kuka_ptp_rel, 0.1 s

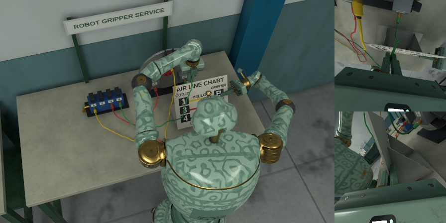R joints 75 38 -90 55 -49 104 -113, 511 -158 141, -31 93 -18, 84 18 -51, 3. L joints 109 10 -89 72 145 -121 114, 517 26 278, -6 -1 -100, 17 -99 0, 5. Torso joints 326. Base. Camera -507 252 1647, 52 -6 -85, -7 -100 3

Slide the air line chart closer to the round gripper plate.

R: PTP_REL {A1 -0.08, A2 -1.21, A3 0.18, A4 0.56, A5 0.41, A6 -1.73, A7 1.49}
R: GRIP(0.0)
L: PTP_REL {A1 -0.02, A2 0.03, A3 0.00, A4 0.08, A5 -0.03, A6 0.03, A7 0.03}
L: GRIP(0.1)
